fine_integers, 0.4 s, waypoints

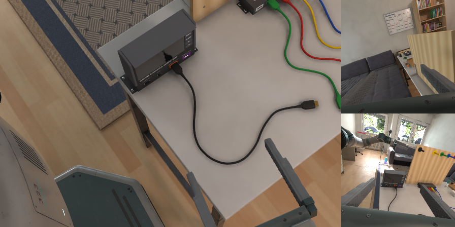R 422 -164 289, 15 95 -27, 99 -13 8, 128. L 557 459 324, 99 -4 -13, -6 -99 -14, 128. Camera 276 -298 1007, 14 34 -93, 87 -50 -6
42177,-16354,28903,-14954,-13886,-12205,12800,55675,45913,32413,-23025,2061,-20245,12800

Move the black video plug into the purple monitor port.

42144,-16367,33881,-14947,-13894,-12222,12800,55690,45850,37348,-23018,2062,-20245,12800
